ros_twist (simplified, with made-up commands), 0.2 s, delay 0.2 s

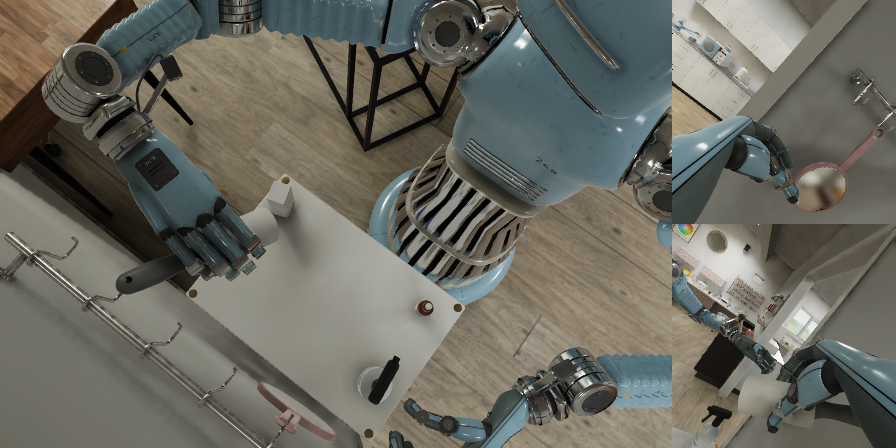R 476 -234 1285, 3 31 -95, 21 93 31, 43, tips 16 61 128, 25 121 128, 6 121 127, -11 120 122, -27 119 106. L 529 89 1190, 17 -98 -13, -99 -16 -3, 28, tips 16 -67 127, 25 -111 127, 7 -111 127, -11 -112 122, -27 -115 106. Camera 518 -40 1994, -18 -14 -97, -61 80 0

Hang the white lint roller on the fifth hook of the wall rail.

right_twist: {linear: {x: 0.060, y: -0.029, z: -0.074}, angular: {x: -0.13, y: -0.62, z: 0.15}}
right_gripper: {position: 0.028}
right_thumb: {thumb_x: 0.000, thumb_y: 0.000, thumb_z: 0.000}
right_index: {index_x: 0.000, index_y: 0.000, index_z: 0.000}
right_middle: {middle_x: 0.000, middle_y: 0.000, middle_z: 0.000}
right_ring: {ring_x: 0.000, ring_y: 0.000, ring_z: 0.000}
right_little: {little_x: 0.000, little_y: 0.000, little_z: 0.000}
left_twist: {linear: {x: 0.000, y: 0.000, z: 0.000}, angular: {x: 0.00, y: 0.00, z: 0.00}}
left_gripper: {position: 0.028}
left_thumb: {thumb_x: 0.000, thumb_y: 0.000, thumb_z: 0.000}
left_index: {index_x: 0.000, index_y: 0.000, index_z: 0.000}
left_middle: {middle_x: 0.000, middle_y: 0.000, middle_z: 0.000}
left_ring: {ring_x: 0.000, ring_y: 0.000, ring_z: 0.000}
left_little: {little_x: 0.000, little_y: 0.000, little_z: 0.000}
